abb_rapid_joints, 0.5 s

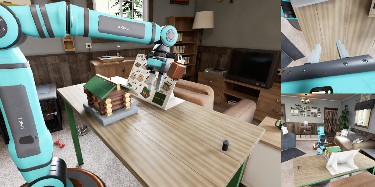R joints 16 -4 103 -6 97 68, 530 -154 178, -29 -2 -96, 95 11 -29, 46. Camera 77 -614 405, 59 72 -37, 77 -64 -2
MoveAbsJ [15.6,-4.1,103.2,-5.8,96.6,68.2], vmax, fine, tool0;
g_MoveTo 46.1;

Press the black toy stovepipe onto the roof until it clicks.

MoveAbsJ [27.5,0.7,100.8,-5.9,86.3,53.2], vmax, fine, tool0;
